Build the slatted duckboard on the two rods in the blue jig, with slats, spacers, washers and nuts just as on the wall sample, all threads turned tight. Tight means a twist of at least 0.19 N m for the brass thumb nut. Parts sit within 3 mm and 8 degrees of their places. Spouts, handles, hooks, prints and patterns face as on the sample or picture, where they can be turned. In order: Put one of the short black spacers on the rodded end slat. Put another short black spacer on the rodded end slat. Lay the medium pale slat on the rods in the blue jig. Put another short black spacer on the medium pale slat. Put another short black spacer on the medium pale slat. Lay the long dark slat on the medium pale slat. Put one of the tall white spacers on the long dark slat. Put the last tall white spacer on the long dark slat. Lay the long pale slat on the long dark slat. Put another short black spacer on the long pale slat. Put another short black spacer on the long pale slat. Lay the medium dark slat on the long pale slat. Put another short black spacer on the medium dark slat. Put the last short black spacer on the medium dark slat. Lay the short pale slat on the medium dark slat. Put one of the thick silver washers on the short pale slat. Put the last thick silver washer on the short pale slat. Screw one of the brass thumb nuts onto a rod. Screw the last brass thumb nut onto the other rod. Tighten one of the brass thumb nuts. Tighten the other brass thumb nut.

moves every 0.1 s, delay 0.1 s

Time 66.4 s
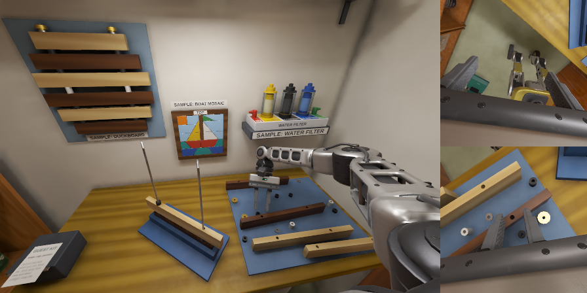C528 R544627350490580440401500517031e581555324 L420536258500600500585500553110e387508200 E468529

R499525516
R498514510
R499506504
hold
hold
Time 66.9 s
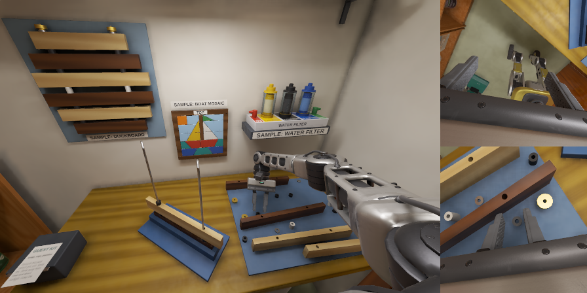C528 R544634355491580440401500515031e571560326 L420536258500600500585500553110e388508200 E468529

hold
R499508501
R499515502
R499516501
R499512500
R499507500
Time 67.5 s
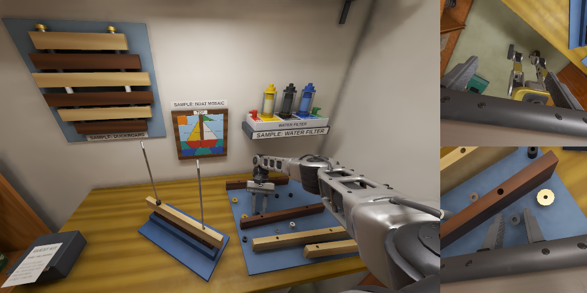C528 R544639355491580440401500515031e566563326 L420536258500600500585500553110e388508200 E468529

R500502500
hold
R500500500501500500469
hold
hold
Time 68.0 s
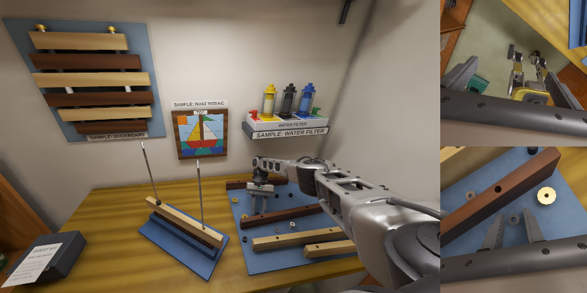C528 R544641355491580441401500515016e567564326 L420536258500600500585500553110e388508200 E468529

hold
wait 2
R500493500e504493502
R500484499e512486502
R502472492
R503463483499501500500
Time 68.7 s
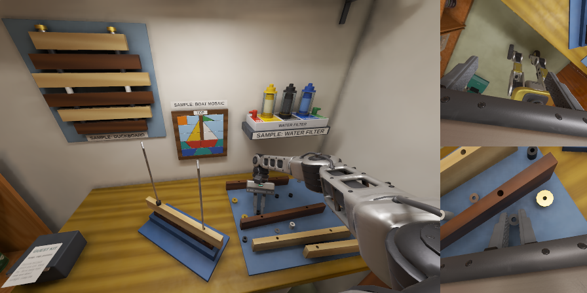C528 R544634354491580441401500515016e573558326 L420536258500600500585500553110e388508199 E468529

R500457478499503501500
R493455477499505501500
R484456480499510500500
R476457484499514500500
R471457487499516500500
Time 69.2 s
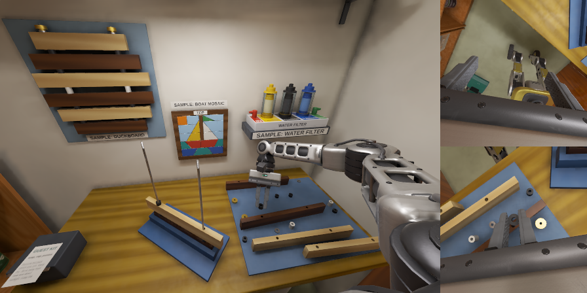C528 R538611343483580443404500529016e591547320 L420536258500600500585500553110e388508200 E468529

R470458487500517500500
R470458488500517501500e511486494
R471458488499517501500e509486495
R471458488499517500500
R471458489499517500500
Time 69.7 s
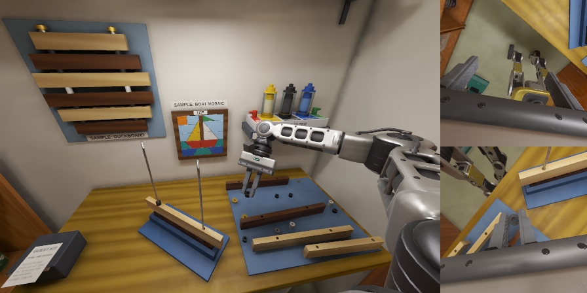C528 R523588336466580451418500557016e597540317 L420536258500600500585500553110e388508200 E468529

R471458489500517500500
R471459489500517500500
R471459489500517501500
R471458489499517501500
R472458489499517500500
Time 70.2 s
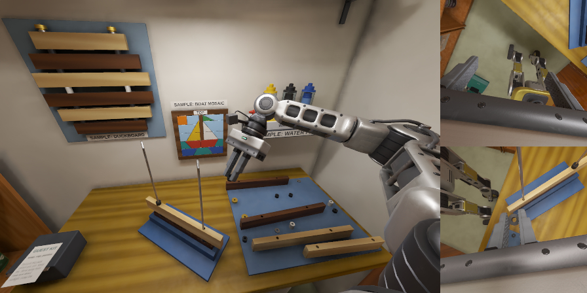C528 R507565330452580464440500580016e596536317 L420536258500600500585500553110e388508200 E468529

R472458489499517500500
R472458489500517500500e488484508
R472460490500517500500
R475470491500515501500
R480483493499512501500
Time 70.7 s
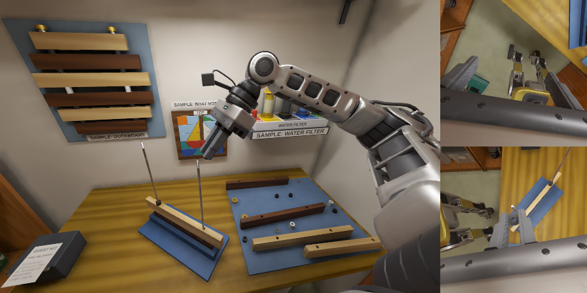C528 R492545325443580481467499594016e589529322 L420536258500600500585500553110e388508200 E468529

R489497496499507500500
R496508498
hold
hold
hold
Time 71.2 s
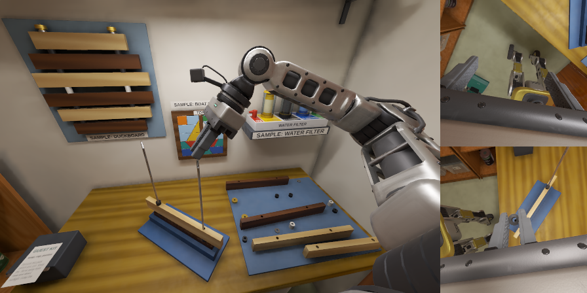C528 R489545323442580483473500596016e587529323 L420536258500600500585500553110e388508200 E468529

R500505501
R500509501
R500511500
R500511500
R500511500
R500511500
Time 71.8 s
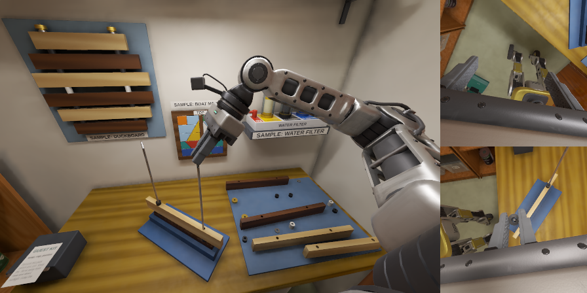C528 R489550324442580483473500596016e589531322 L420536258500600500585500553110e388508200 E468529

R500511500
R500509500
R500505500
hold
hold
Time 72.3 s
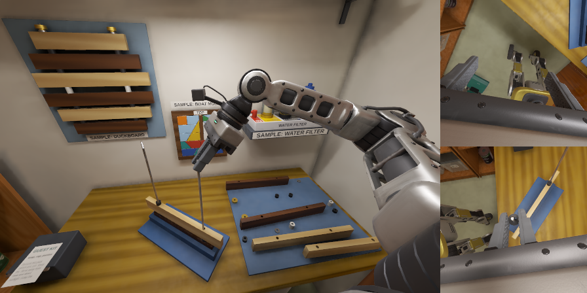C528 R489555324442580483473500596016e589532322 L420536258500600500585500553110e388508200 E468529

R500508500
R500519500
R500533500
R500544500
R500550500e507511496
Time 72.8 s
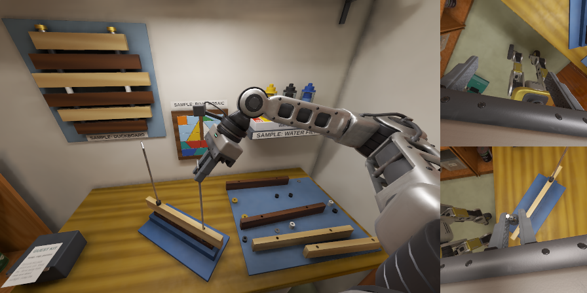C528 R489568324442580483473500596016e591536321 L420536258500600500585500553110e388508200 E468529

R501551500e506511496
R501552500e502512498
R500552501
R500551501
R500550500
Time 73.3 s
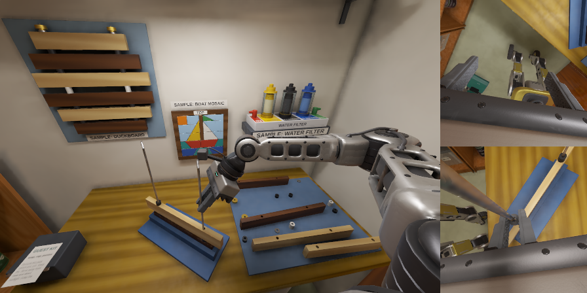C528 R489596324442580483472500596016e592543320 L420536258500600500585500553110e388508200 E468529

R501545500
R501538500
R500526500
R500515500
R500506500
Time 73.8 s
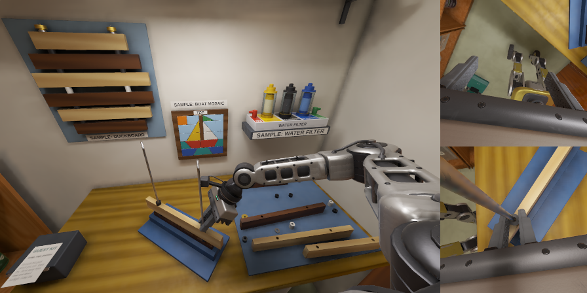C528 R489613324442580483473500596016e590549321 L420536258500600500585500553110e388508200 E468529

hold
R500500500
hold
R500500500500500500515
hold
hold
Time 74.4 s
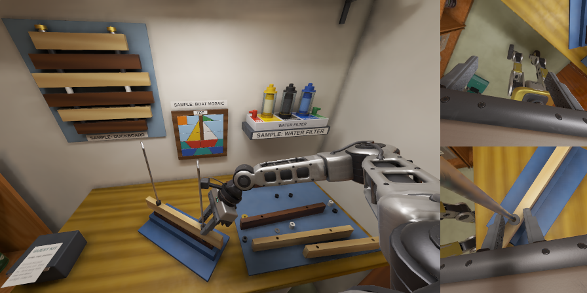C528 R489614324442580483473500596031e590549321 L420536258500600500585500553110e388508200 E468529

hold
R501499501
R507497502
R516495505
R531493509501501498500
R543493513501501496500
R550496517502500492500
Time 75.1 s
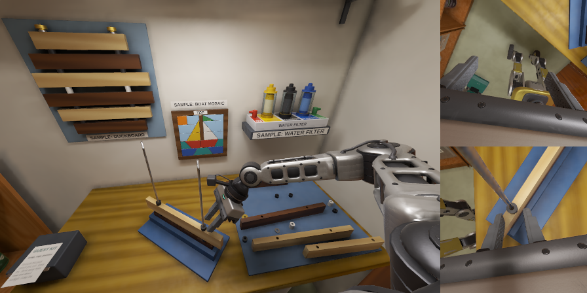C528 R499611327444581485474500596031e598545315 L420536258500600500585500553110e388508200 E468529

R552502519503501488500
R552504520504501485500
R553504520504501484500
R554504520503501485500
R554504520503502485500
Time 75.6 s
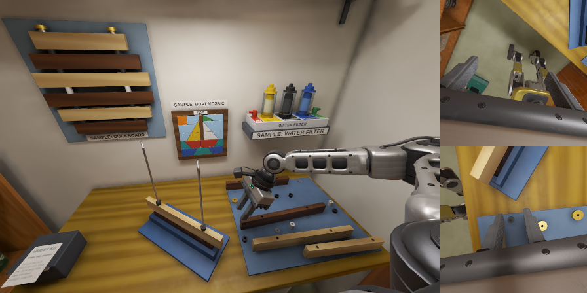C528 R527612337464593491475500597031e607540306 L420536258500600500585500553110e388508200 E468529

R554504520504502484500
R553504520504501484500
R553504520504501485500
R551507519503501486500
R538519514502501489500
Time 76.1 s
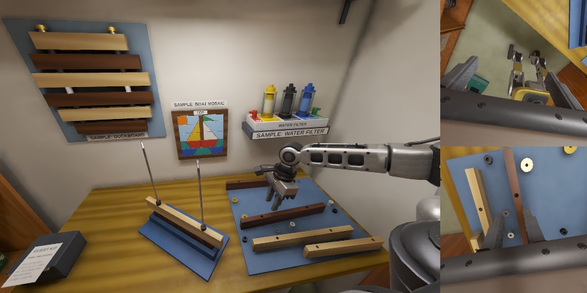C528 R556614348491600498478500597031e611537302 L420536258500600500585500553110e388508200 E468529

R523531509502501493500
R510531504501500496500
R503523501
R500512500
hold
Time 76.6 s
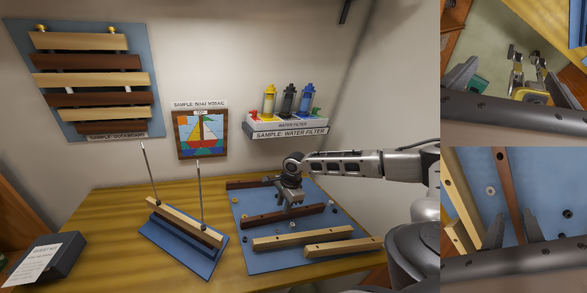C528 R565627351500600500478500598031e609540304 L420536258500600500585500553110e388508199 E468529

hold
hold
R500506500
R499514500
R499522499
R500525499
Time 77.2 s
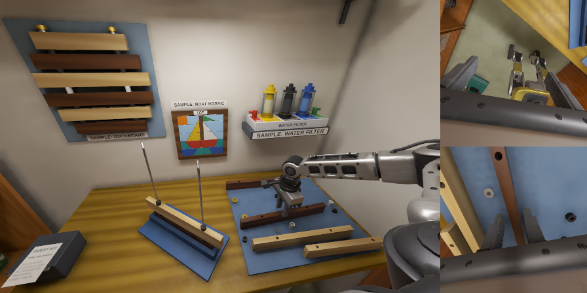C528 R565631351500600500478500598031e608542306 L420536258500600500585500553110e388508200 E468529

R500521500
R500513500
R500505500
R500501500
hold
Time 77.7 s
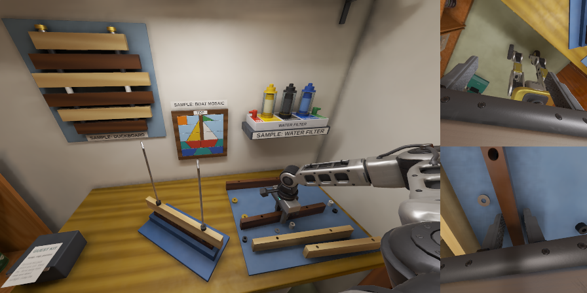C528 R565639351500600500478500598031e606544308 L420536258500600500585500553110e388508200 E468529

R500500500500500500469
hold
hold
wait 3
R500492500
R500482500
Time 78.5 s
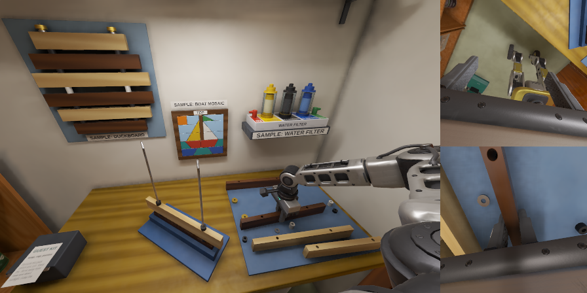C528 R565639351500600500478500598018e606544307 L420536258500600500585500553110e388508200 E468529

R499466501
R498454500
R491450499500502500500
R482453497500504500500
R471458496500506500500
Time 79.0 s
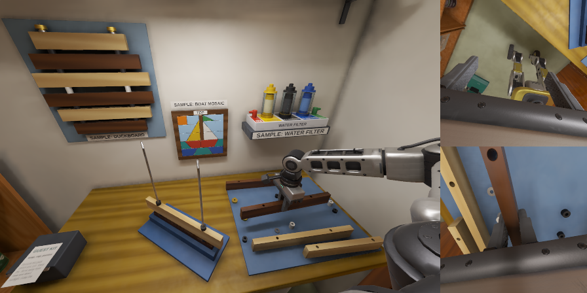C528 R562618351500600500480500598018e610538303 L420536258500600500585500553110e388508200 E468529

R463463496500508500500
R459466496500508500500
R458467495500508500500
R458467495500508501500
R459467495500508501500e476501523
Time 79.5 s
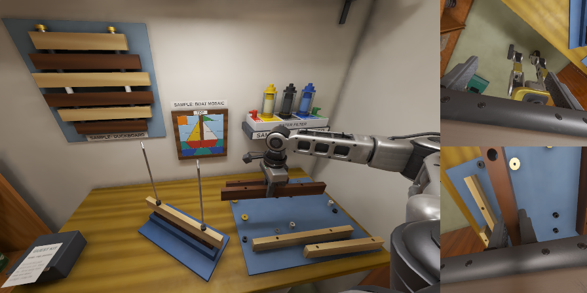C528 R542599348501600500495500600018e602541312 L420536258500600500585500553110e388508200 E468529

R459467495499508500500e473499524
R458467495499508500500e468498525
R458468495500508500500e466495524
R459467495500509500500e464493522
R459466495500509500500
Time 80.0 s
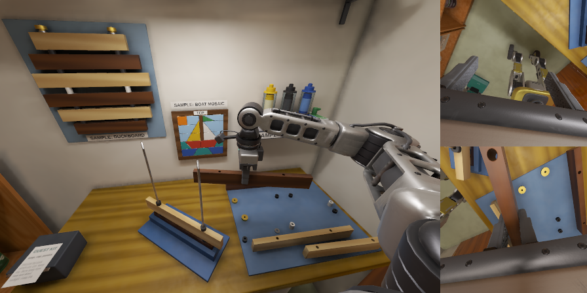C528 R520581345500600500510500599018e585538324 L420536258500600500585500553110e388508200 E468529

R458466495500508501500
R458467495500508501500e460480514
R459467495500508500500e461468510
R459467495500508500500e463462505
R459467495500508500500e461462501
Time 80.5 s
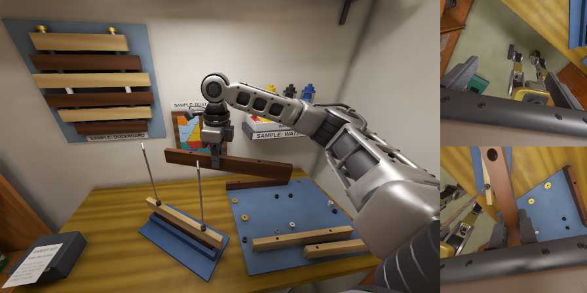C528 R497563343501600500526500597018e563526331 L420536258500600500585500553110e388508200 E468529

R459466495501509501500e461466498
R458467495501509501500e460468494
R459467495500508500500e458469490
R460468495500508500500e457474488
R464476495500507501500e461484489
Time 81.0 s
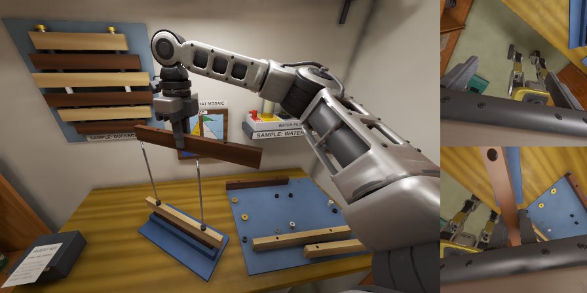C528 R475545340501600500541500591018e541509327 L420536258500600500585500553110e388508200 E468529

R470487496500506501500e469491490
R482500498
R493508500
R499508500
hold
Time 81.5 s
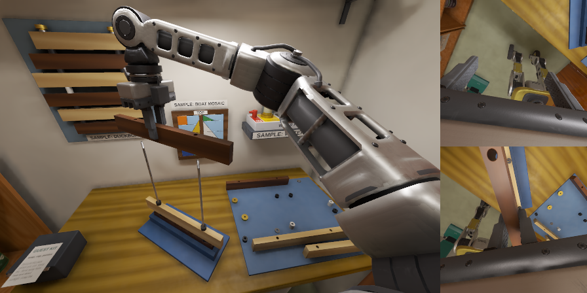C528 R464542338500600500548500588018e532508325 L420536258500600500585500553110e388508200 E468529

R500500500
R500500500
R501501500
R501505500500501499500
R500510499
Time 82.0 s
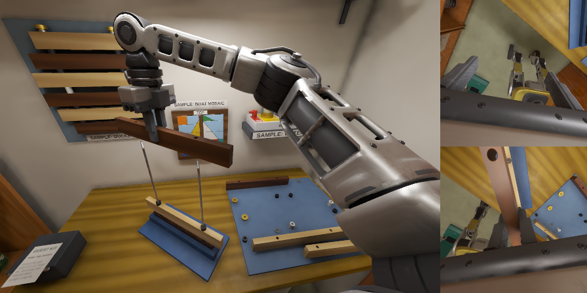C528 R464544338500600500548500588018e533508325 L420536258500600500585500553110e388508200 E468529

R500512499500500499500
R500512500
R501512500
R501512500
R500510500
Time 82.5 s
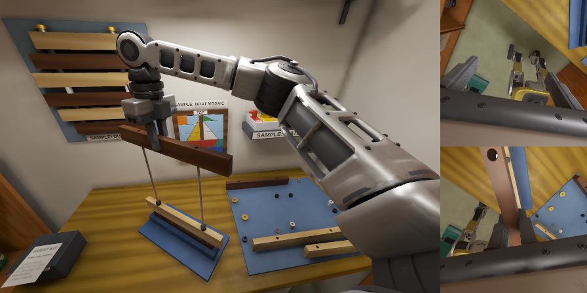C528 R464551338501600500548500588018e534512327 L420536258500600500585500553110e388508200 E468529

R500509500
R500505500
hold
hold
hold
R500507500
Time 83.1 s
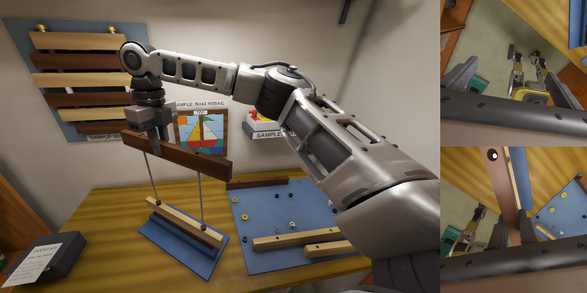C528 R464553338501600500548500588018e534513327 L420536258500600500585500553110e388508200 E468529

R500517500
R500531500
R500542500e504518506
R500548500e505518505
R500549500
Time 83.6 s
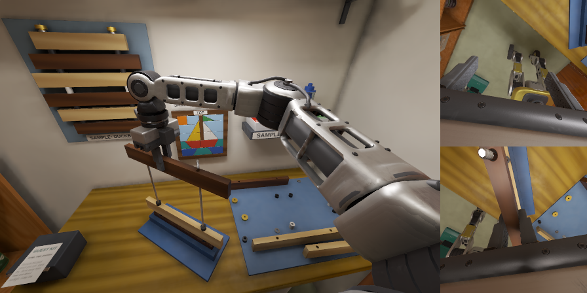C528 R464571338501600500548500588018e535521330 L420536258500600500585500553110e388508199 E468529

R500549500
R501549500
R501549500
R500547500
R500542500e496517500
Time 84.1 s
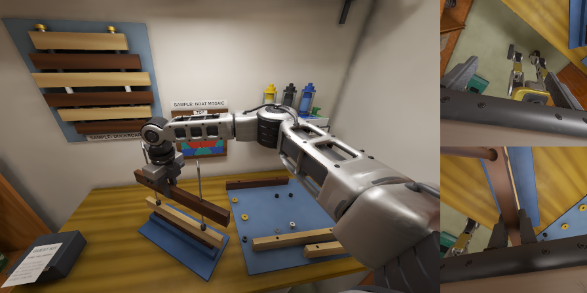C528 R464598338501600500548500588018e535534331 L420536258500600500585500553110e388508200 E468529

R500534500
R500523500
R500513500
R500505500
hold
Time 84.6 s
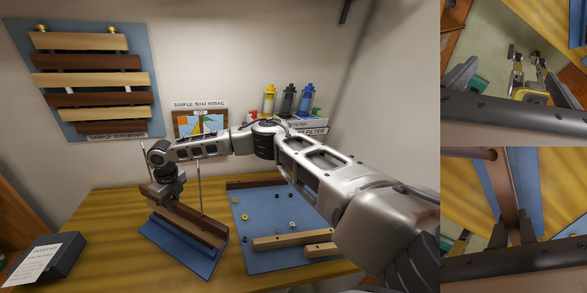C528 R464609338501600500548500588018e534539331 L420536258500600500585500553110e388508200 E468529

hold
R500500499500500500513
hold
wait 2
R500499500
R500492500
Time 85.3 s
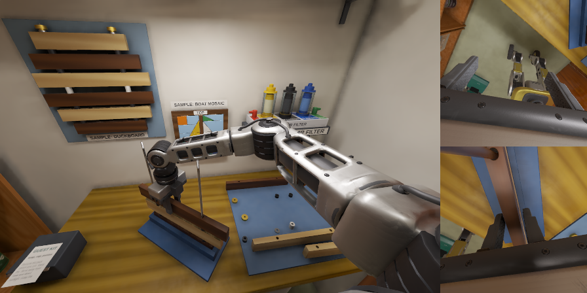C528 R464609338501600500548500588031e534539331 L420536258500600500585500553110e388508200 E468529

R500483500
R501472501
R503465505
R511471519
R520483535e514490502
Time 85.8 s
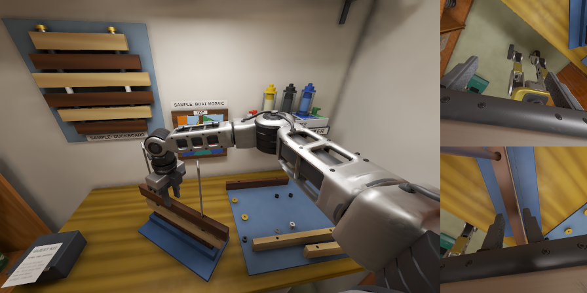C528 R465597340500600500548500588031e537533332 L420536258500600500585500553110e388508200 E468529

R528493542500499500500
R533498540500496502500
R541504527499492505500
R546509512499487507500
R548512500499485509500
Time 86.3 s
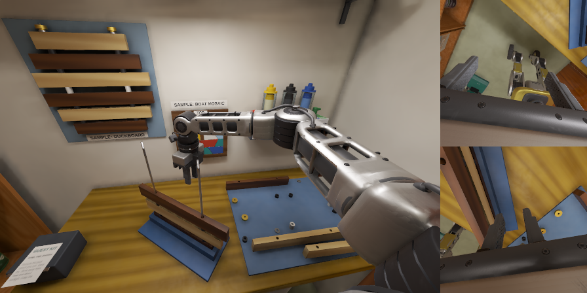C528 R483595358496600499540503591031e556534333 L420536258500600500585500553110e388508199 E468529

R547513494499484509500e558508489
R546513491499484509500e556506485
R546513491499484510500e554506480
R546513491499483510500
R546513491499483509500
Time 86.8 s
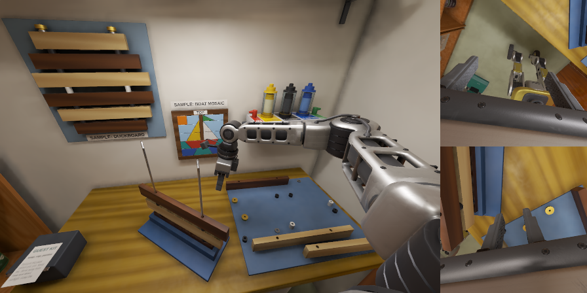C528 R508602355479598494510509599031e586538324 L420536258500600500585500553110e388508200 E468529

R546513491499484509500
R547513491499484509500
R547513491499483510500
R547512491499483510500
R547512491499483509500
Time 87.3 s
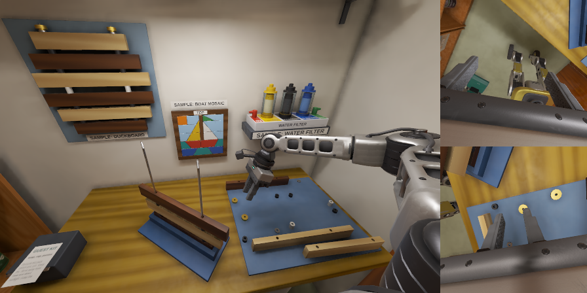C528 R533609350465592483478509597031e604539310 L420536258500600500585500553110e388508200 E468529

R547512490499483509500
R547513490499483509500
R548513490499483509500
R548513491499483510500
R546514491499484509500
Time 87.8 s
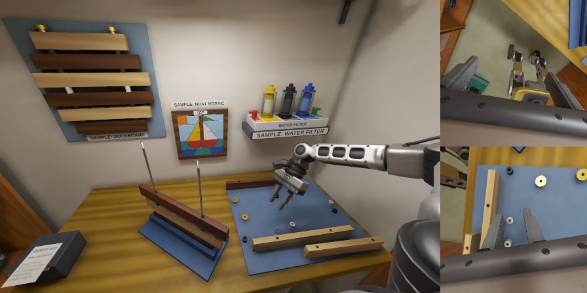C528 R559615345457585469449505586031e611539302 L420536258500600500585500553110e388508200 E468529

R536524492499487507500
R524535495500491505500
R512535498500495502500
R504526500
R500513500
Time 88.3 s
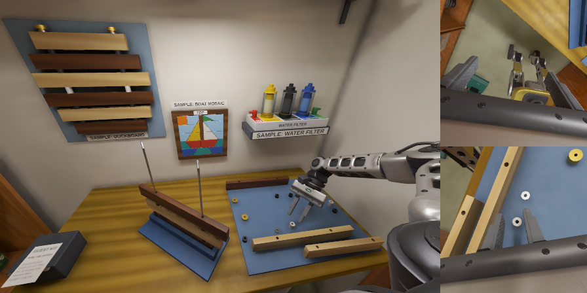C528 R573630342454580460435500576031e606543307 L420536258500600500585500553110e388508199 E468529

hold
R500500500
hold
R500501500
R500504500
R500509500
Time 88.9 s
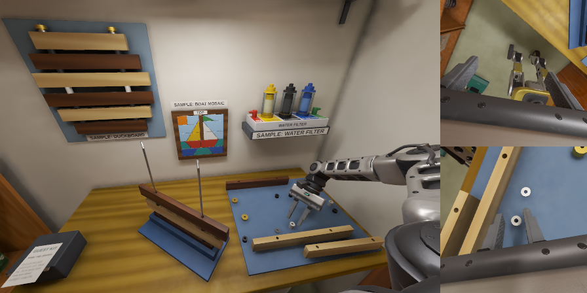C528 R573632342455580461435500576031e606544308 L420536258500600500585500553110e388508200 E468529

R499515501
R499518501
R500515500e492506508
R500510500
hold
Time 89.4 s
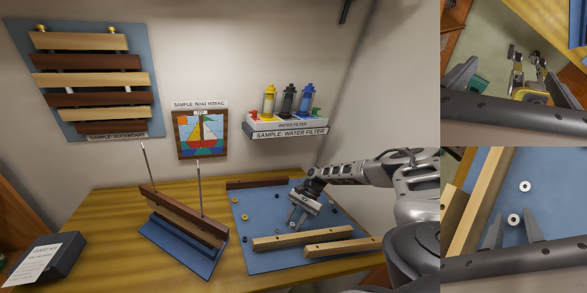C528 R573640342455580460434500576031e602547311 L420536258500600500585500553110e388508200 E468529

R501502500
R501500500500500500469
R500500500
hold
hold
hold
